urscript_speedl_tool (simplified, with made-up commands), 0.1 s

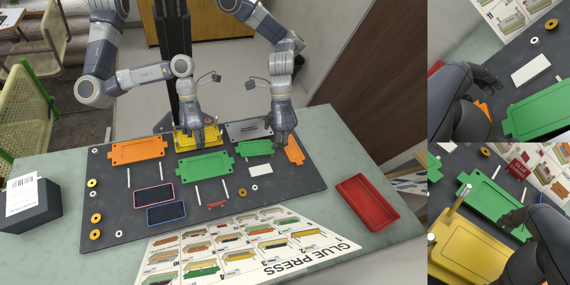R -30 592 412, 1 100 -1, 25 -1 -97, 93, tips 15 -7 124, 24 102 125, 7 100 126, -10 41 64, -21 39 58. L 232 558 388, 0 100 -2, -25 2 97, 70, tips 15 -5 124, 24 -90 125, 6 -89 125, -10 -40 66, -22 -39 59. Base. Camera 654, 4 84 54, 100 -5 0

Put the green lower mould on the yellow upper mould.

right: speedl(in_tool([0.004, 0.150, -0.027, 0.00, 0.00, 0.00]), a=5)
right: rq_move(0)
right: set_thumb([0.000, 0.000, 0.000])
right: set_index([0.000, 0.000, 0.000])
right: set_middle([0.000, 0.000, 0.000])
right: set_ring([0.000, -0.001, 0.013])
right: set_little([0.000, 0.000, 0.000])
left: speedl(in_tool([0.000, 0.000, 0.000, 0.00, 0.00, 0.00]), a=5)
left: rq_move(69)
left: set_thumb([0.000, 0.000, 0.000])
left: set_index([0.000, 0.000, 0.000])
left: set_middle([0.000, 0.000, 0.000])
left: set_ring([0.000, 0.000, 0.000])
left: set_little([0.000, 0.000, 0.000])
set_base([0.000, 0.000, 0.00])
